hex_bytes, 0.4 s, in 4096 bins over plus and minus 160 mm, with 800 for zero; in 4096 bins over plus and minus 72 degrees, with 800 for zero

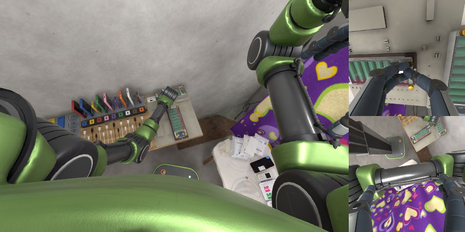R 243 192 139, 0 100 0, 17 0 99, 126, tips 0 -75 146, 12 74 147, -12 74 147. L -32 907 470, 1 99 -13, -11 13 99, 0, tips 0 2 140, 12 -4 144, -12 -1 143. Base. Head 10 66. Camera 1814, 0 91 41, 100 0 0

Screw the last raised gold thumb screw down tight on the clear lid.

801804801800800800000800800800800800800800800800800800800800800800D5680096088E8006D886A8006BC865800800800800800
